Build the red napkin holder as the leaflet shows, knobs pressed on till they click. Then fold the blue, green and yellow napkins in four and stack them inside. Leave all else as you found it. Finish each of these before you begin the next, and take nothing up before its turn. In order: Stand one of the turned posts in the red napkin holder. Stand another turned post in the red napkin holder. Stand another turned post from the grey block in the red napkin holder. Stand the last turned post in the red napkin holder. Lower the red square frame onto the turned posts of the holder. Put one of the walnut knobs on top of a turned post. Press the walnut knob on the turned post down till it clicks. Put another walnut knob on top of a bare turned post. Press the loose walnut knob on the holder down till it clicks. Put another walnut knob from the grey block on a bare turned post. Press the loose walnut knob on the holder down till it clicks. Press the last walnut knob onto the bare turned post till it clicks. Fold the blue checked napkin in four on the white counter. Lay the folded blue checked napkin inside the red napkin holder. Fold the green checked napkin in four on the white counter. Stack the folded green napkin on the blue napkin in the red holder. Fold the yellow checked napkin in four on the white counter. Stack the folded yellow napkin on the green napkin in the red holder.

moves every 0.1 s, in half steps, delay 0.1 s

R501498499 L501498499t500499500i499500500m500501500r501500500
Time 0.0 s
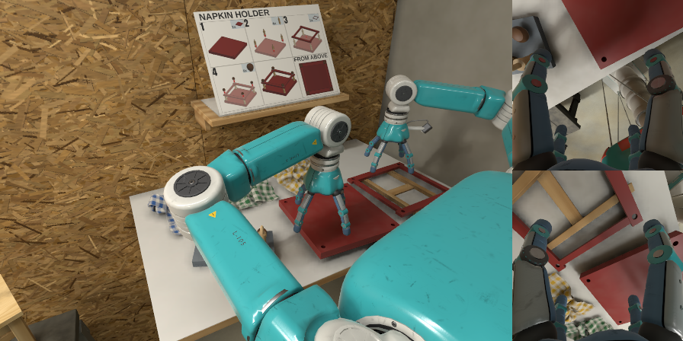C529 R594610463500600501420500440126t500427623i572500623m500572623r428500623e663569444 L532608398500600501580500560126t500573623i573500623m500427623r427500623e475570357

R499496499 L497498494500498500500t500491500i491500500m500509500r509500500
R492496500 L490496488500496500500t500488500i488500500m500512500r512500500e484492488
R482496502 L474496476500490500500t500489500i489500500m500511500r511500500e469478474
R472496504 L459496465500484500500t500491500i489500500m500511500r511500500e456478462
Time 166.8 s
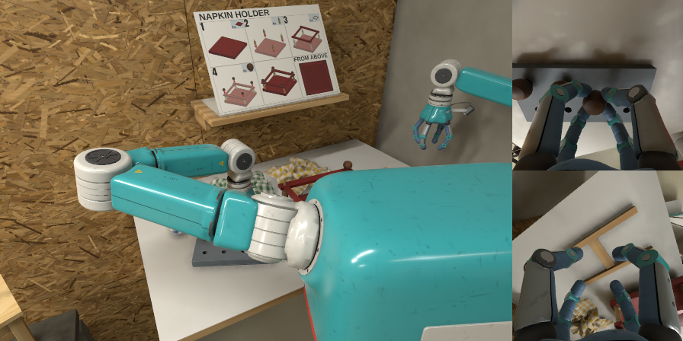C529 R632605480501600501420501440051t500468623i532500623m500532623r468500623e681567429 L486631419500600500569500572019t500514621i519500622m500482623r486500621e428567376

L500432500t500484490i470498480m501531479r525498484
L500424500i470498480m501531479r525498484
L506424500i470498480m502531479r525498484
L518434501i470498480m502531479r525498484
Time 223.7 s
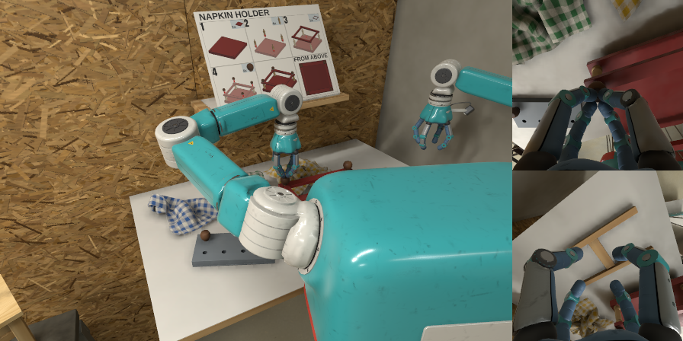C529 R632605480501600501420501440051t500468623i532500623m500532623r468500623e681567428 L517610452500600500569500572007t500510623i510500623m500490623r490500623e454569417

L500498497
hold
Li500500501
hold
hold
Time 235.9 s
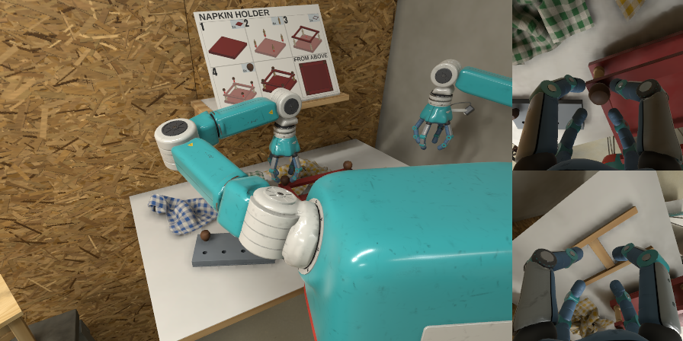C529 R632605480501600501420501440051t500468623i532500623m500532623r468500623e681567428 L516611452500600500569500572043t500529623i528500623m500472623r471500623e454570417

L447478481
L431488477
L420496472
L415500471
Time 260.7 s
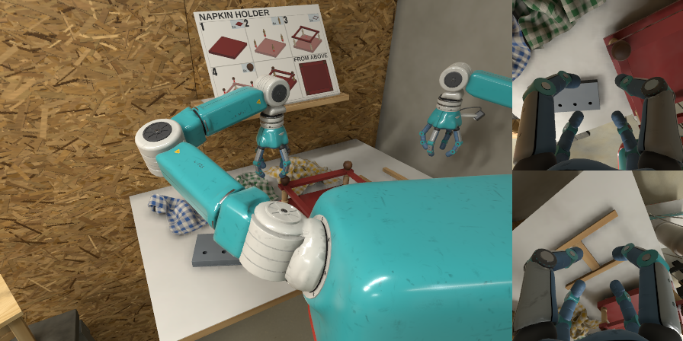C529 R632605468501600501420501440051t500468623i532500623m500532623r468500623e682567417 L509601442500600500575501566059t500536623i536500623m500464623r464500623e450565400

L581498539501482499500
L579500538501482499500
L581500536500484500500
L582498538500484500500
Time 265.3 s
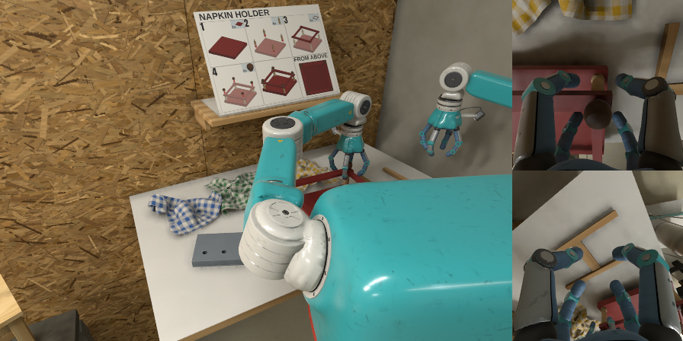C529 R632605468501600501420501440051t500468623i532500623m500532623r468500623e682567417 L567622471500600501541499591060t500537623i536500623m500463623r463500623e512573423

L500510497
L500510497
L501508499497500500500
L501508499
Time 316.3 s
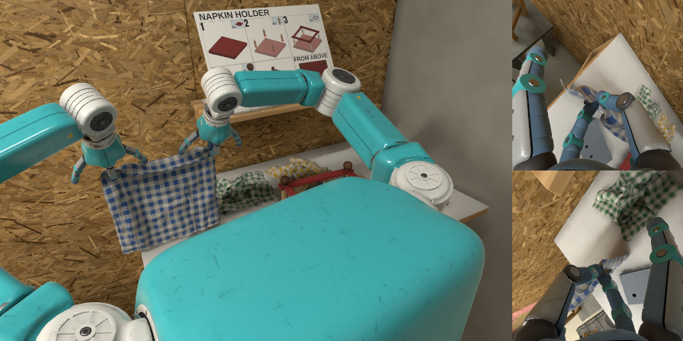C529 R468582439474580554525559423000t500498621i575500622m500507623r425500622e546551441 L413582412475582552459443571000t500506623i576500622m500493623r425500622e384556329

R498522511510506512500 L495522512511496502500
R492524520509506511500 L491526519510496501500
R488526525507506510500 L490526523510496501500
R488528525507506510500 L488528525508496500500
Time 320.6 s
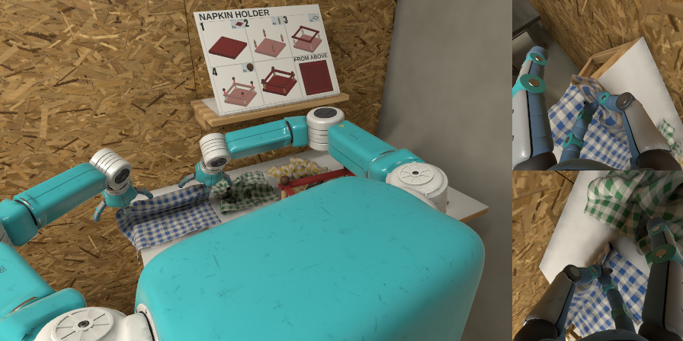C529 R456625463473580554513559420000t500498621i575500622m500507623r425500622e542576445 L402625436477585548449448569000t500506623i576500622m500493623r425500622e387580343

R512516475483498489500 L513516474486504495500e499496499
R512516475483498489500 L513518474486504495500
R512518475484498491500 L512518475484504494500
R512520475484498491500 L512520475484502494500
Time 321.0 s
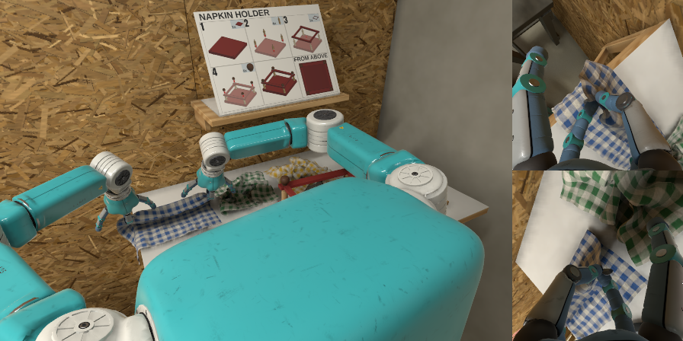C529 R459630457479588543518546413000t500498621i575500622m500507623r425500622e542577445 L405629431482591538449458575000t500506623i576500622m500493623r425500622e387580343

R510522477484498491500 L512520475486502495500
R512520478484498491500 L510520477486504495500
R510518480486496492500 L510518480486504495500
R508514483487498493500 L508516483488504495500
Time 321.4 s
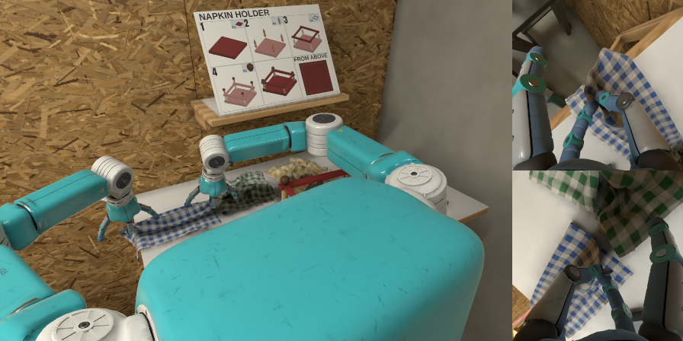C529 R462635452485594530523533408000t500498621i575500622m500507623r425500622e541580445 L407635425487596527450471581000t500506623i576500622m500493623r425500622e387582343

R507510487491498495500 L507510487493502496500
R505504491494500497500 L505504491496500499500
R504500496 L504500496
R501498499500500500500
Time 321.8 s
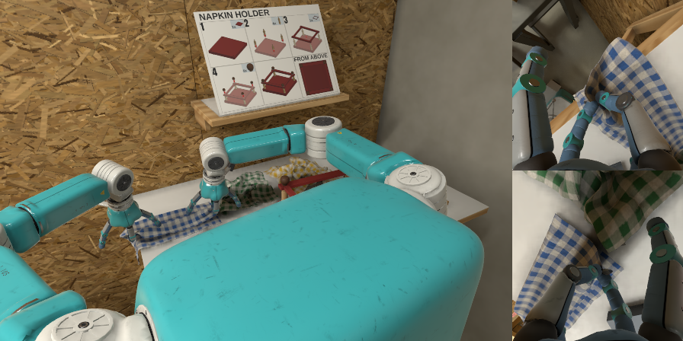C529 R463638449488596524525527407000t500498622i575500622m500507623r425500622e541582445 L408638423490597522450476583000t500506623i576500622m500493623r425500622e388583344

hold
hold
hold
R501500499497500497500 L500500497499500499500
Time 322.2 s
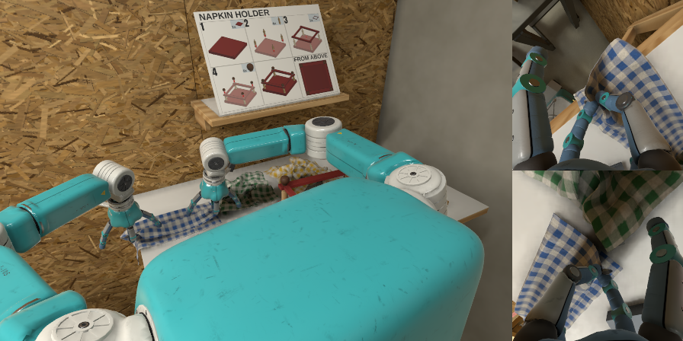C529 R463638449488596525525527407000t500498622i575500622m500507623r425500622e541582445 L408638423489597522450476583000t500506623i576500622m500493623r425500622e388583343

R501504499494500497500 L501504496494500497500
R503508497490500496500 L504510496490502496500
R503512494487500493500 L505512494488502495500
R503514494486500492500 L504514493488500495500
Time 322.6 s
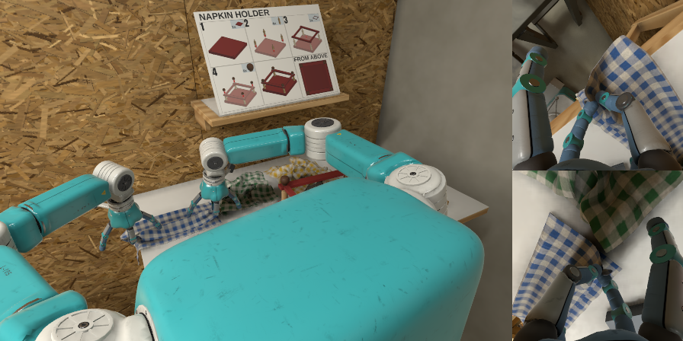C529 R463640449490598519525521406000t500498622i575500622m500507623r425500622e540583444 L409640422492598517450482585000t500506623i576500622m500493623r425500622e389584345

R503514494487498493500m500456442 L504514493488500495500
R503510497488498495500 L503512494491500495500
R501506499493500496500 L501508496493500496500
hold
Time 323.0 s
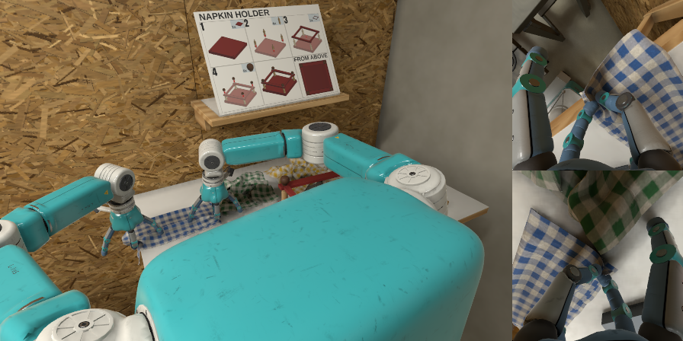C529 R464643448495599511527512404000t500498622i575500622m500506623r425500622e539585444 L409643421495599510450489586000t500506623i576500622m500493623r425500622e390585346

L501498499
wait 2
Rt500533466m500457443 Lt500464463m500543443
Rt500523478i505500497m500464462r495500497 Lt500474476i505500498m500536462r495500498
Rt500500495i514500492m500488488r486500492 Lt500497493i513500493m500511488r489500494
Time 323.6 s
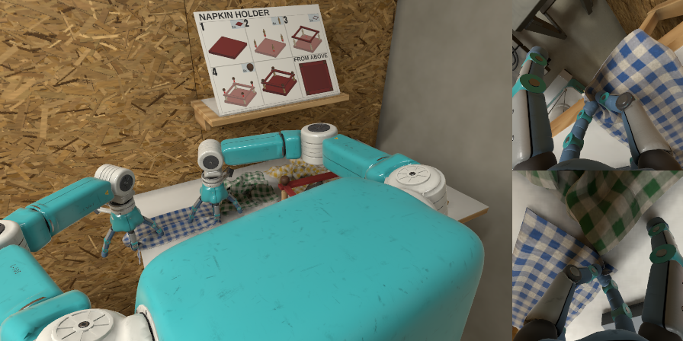C529 R464643448495599510527511404000t500498622i576500622m500506623r424500622e538585443 L409644421496600508450491586000t500506623i577500622m500493623r424500621e390586347

Rt500479501i515500491m500516500r485500492 Lt500518500i515500491m500484499r484500491
Rt500476501i516500490m500522500r487500492 Lt500521501m500479501r488500493
Rt500475502i511500492m500525501r490500493 Lt500523502i508500494m500475503r490500493
Rt500489501m500514502r493500494 Lt500510501i507500494m500487502r493500494
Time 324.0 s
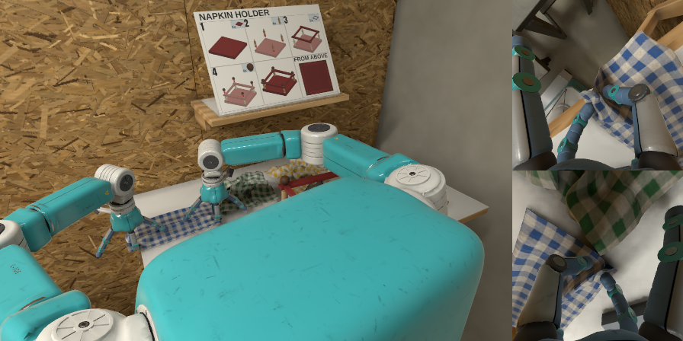C529 R464643448495599510527511404026t500479622i592500612m500518622r410500613e538585443 L409644421496600508450491586027t500522623i590500614m500481622r410500614e390586347

Rt500498501m500505501 Lt500502500
Rm500499501 Lm500501500
Rr499500499 Lt500498500i502500498
Rt500501500
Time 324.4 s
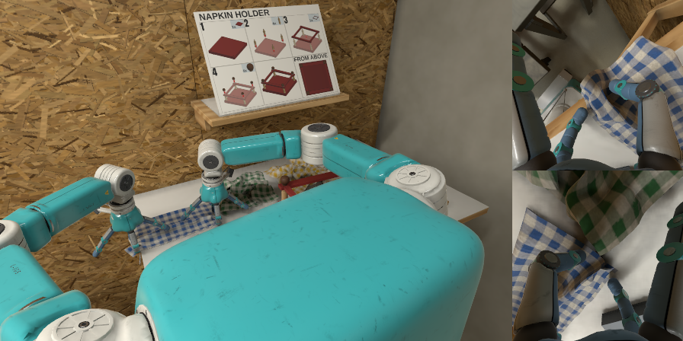C529 R464643448495599510527511404041t500473623i596500609m500527623r404500609e538585443 L409644421496600508450491586041t500527623i595500609m500473623r404500609e390586347

hold
hold
hold
R501492496501500501500 L501492499
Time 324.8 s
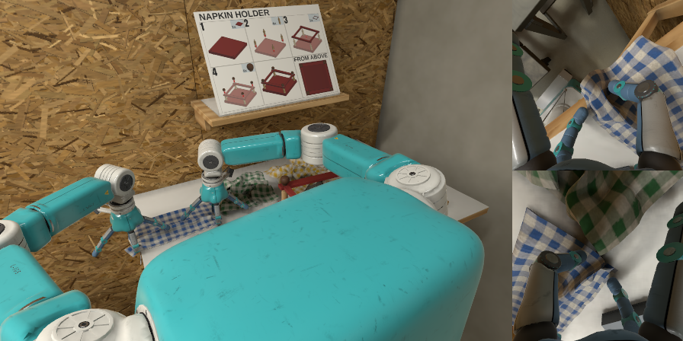C529 R464643448495599510527511404040t500473623i596500609m500526623r404500608e538585443 L409644421496600508450491586039t500526623i596500608m500474623r404500609e390586347

R503486494506500503500 L501486496501500501500
R503478494509500505500 L503476494504500501500
R502470491513502507500 L502466491506500503500
R501466490514506508500 L501458482506500503500
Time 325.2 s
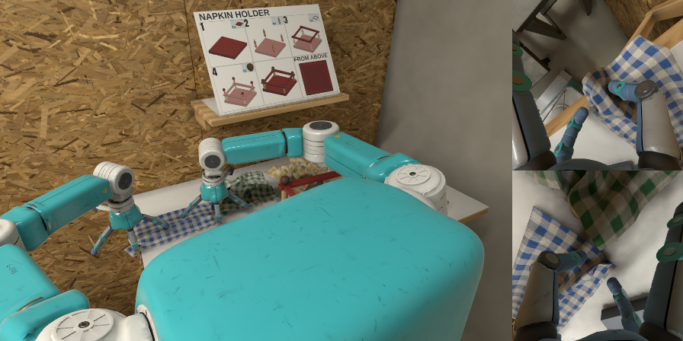C529 R464640447493599514526516405040t500473623i596500609m500526623r404500608e540584444 L410641420495599510450489586039t500526623i596500608m500474623r404500609e389585346

R498466490513512509500 L497454470506502503500
R495466490509518511500 L493452458503504503500
R493468490506522511500 L489450447503506503500
R491472492505524510500 L486448441503506503500
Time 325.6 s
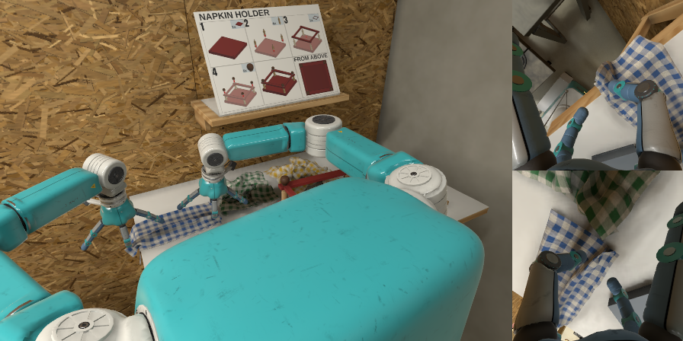C529 R462633446487596525512526404040t500473623i596500609m500526623r404500608e541580445 L408630411493599514452485587039t500526623i596500608m500474623r404500609e383578337

R490474491505524510500e493484496 L488450440501506501500
R491476492503522508500 L488456445501506501500
R494480495503520508500 L491462454501506501500
R496488496503514506500 L493474466
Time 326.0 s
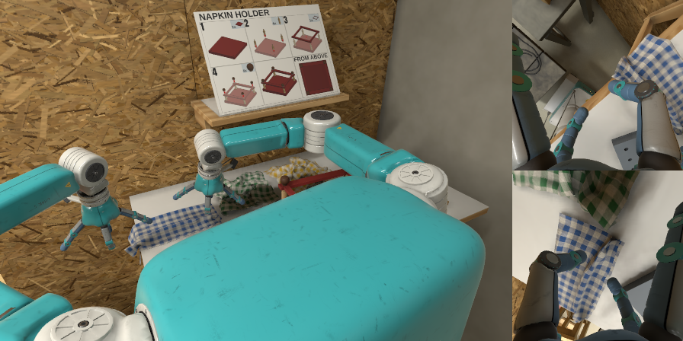C529 R461628444486595529496529404040t500473623i596500609m500526623r404500608e539577444 L406621401492598516456483588039t500526623i596500608m500474623r404500609e379573328

R497490497502508504500 L496480480500502500500
L500490489
hold
R500496497500500500500
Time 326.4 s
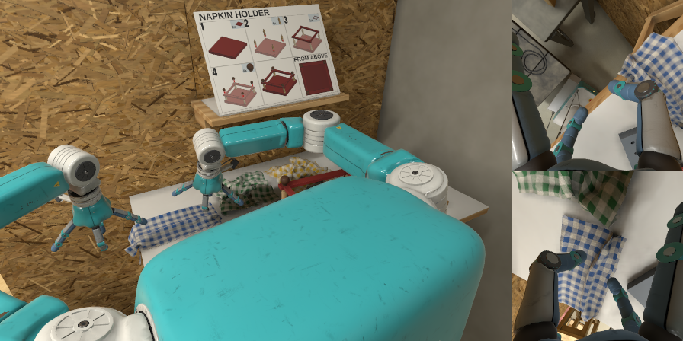C529 R460627444485594531490530405040t500473623i596500609m500526623r404500608e539577444 L405618397493598516457482589039t500526623i596500608m500474623r404500609e378571323

L500496500
B500500501
B503500510
L501498499 B507500523
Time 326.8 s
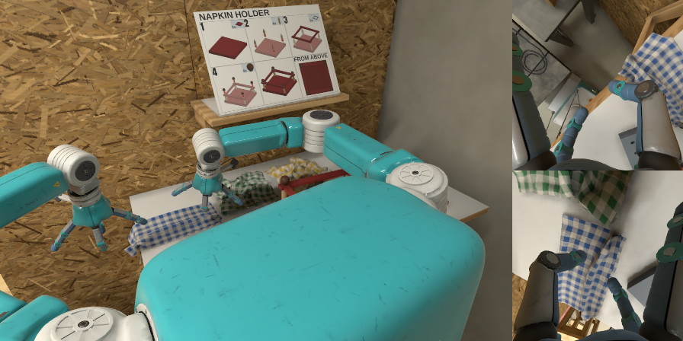C529 R460627444485594531490530405040t500473623i596500609m500526623r404500608e539577443 L405618397493598516457483589039t500526623i596500608m500474623r404500609e378571323

B509501530
R499498499 B507502523
hold
hold
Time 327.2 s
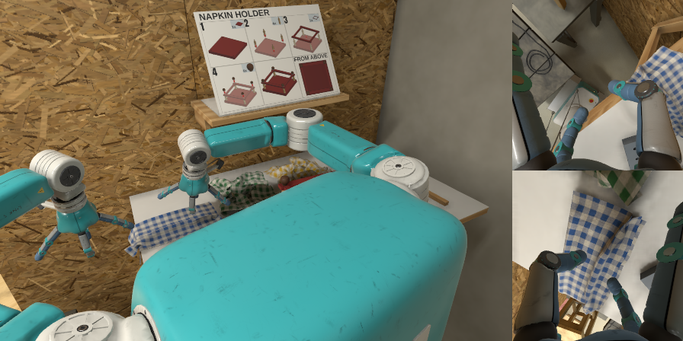C529 R450627443483594530497529404040t500473623i596500609m500526623r404500608e529577448 L398619392492598515451483585039t500526623i596500608m500474623r404500609e377571316

hold
hold
hold
hold
